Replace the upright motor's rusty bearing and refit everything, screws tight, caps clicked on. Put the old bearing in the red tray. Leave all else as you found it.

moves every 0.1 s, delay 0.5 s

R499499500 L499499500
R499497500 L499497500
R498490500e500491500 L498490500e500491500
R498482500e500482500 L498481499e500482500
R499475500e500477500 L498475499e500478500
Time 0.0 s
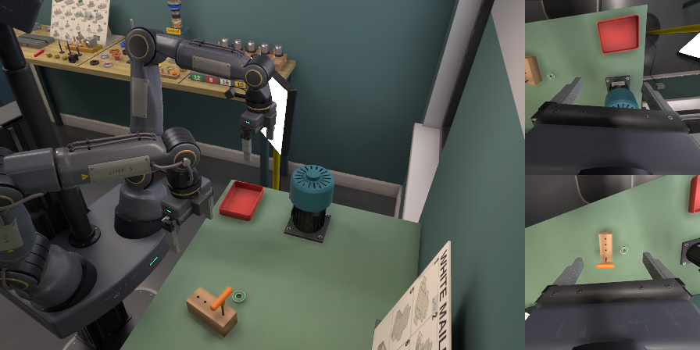C539 R460670406500600500552500585110e389603373 L497665483500600500552500585110e423600508

R499474499e500479500 L499474500e500479500
R499476499e500479500 L499476500e500479500
R498479500e500479500 L499479500e500479500
R498483500e500479500 L498482499e500479500
R499489500e501484499 L498489500e501483500
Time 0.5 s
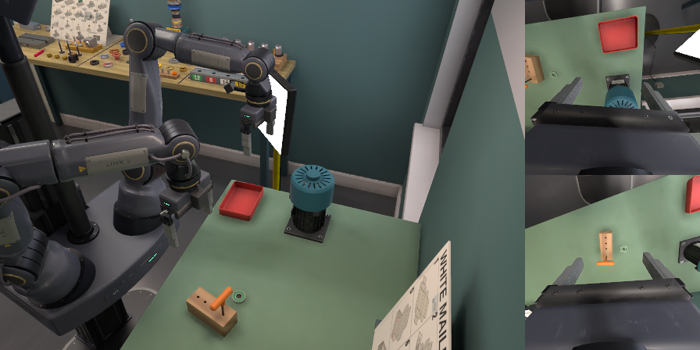C539 R460663406500600500552500585110e389597373 L497658483500600500552500585110e423594508

hold
hold
hold
hold
R497499499 L500499499500500500460
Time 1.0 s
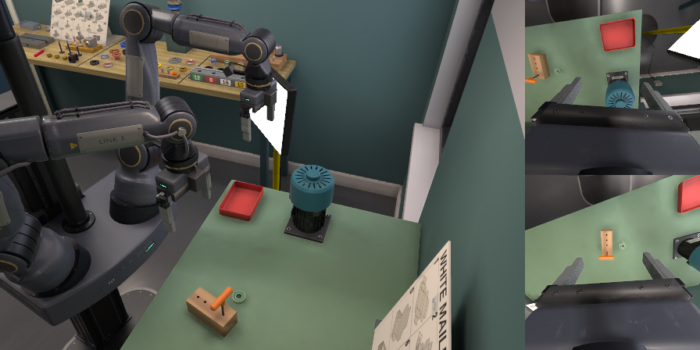C539 R460653406500600500552500585110e389588373 L497648483500600500552500585110e423585508

R493501494 L505502498500498500460
R487503486 L513505496500495500460
R478506475 L525511493500490499500
R470508467 L535516491500487499460
R464509462 L542520489500485500474
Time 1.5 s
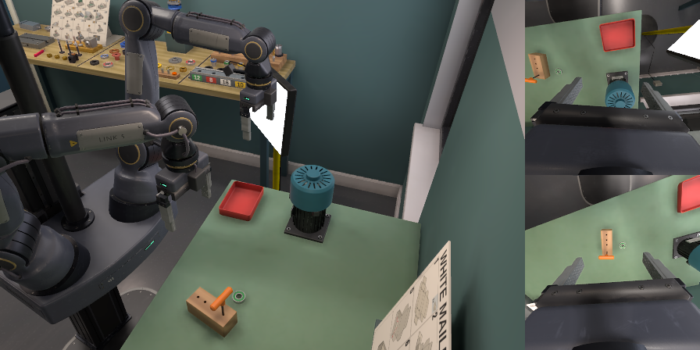C539 R460653406500600500552500585110e389586373 L497648483500600500552500585110e423583508

R462510460 L545521489500484500500
R463510459 L545521489500484499500
R463510459 L543520490500484499500
R464510461 L537518491500486499500
R464510460 L530515493500489499500
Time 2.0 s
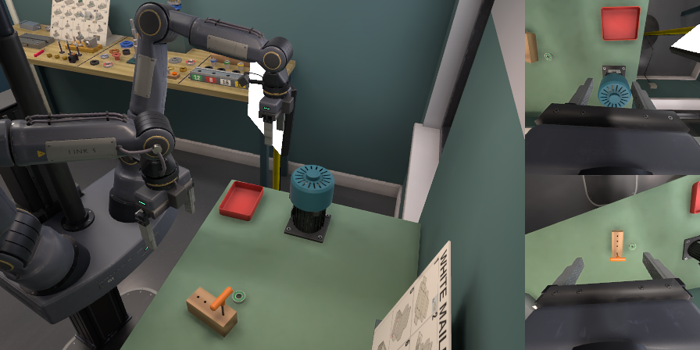C539 R450656394500600500552500585110e379584369 L510654480500600500538500592063e434584504

R464510460 L518511496500493499500
R463510460 L508509498
R462510460 L502505499500499499500
R464510461
R469508465
